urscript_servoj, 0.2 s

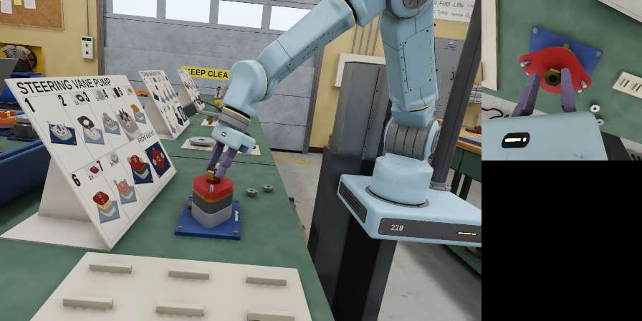R joints 40 37 -40 109 53 35 110, 273 -517 112, 21 -35 -91, -87 -50 -1, 36. Torso joints 527. Camera 906 -478 312, -96 3 -28, 0 100 9
servoj([0.7051, 0.6390, -0.6982, 1.8951, 0.9249, 0.6182, 1.9113])
rq_move(129)
set_torso([0.527])

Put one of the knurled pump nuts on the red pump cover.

servoj([0.6920, 0.6233, -0.7223, 1.8901, 0.8882, 0.6421, 1.9313])
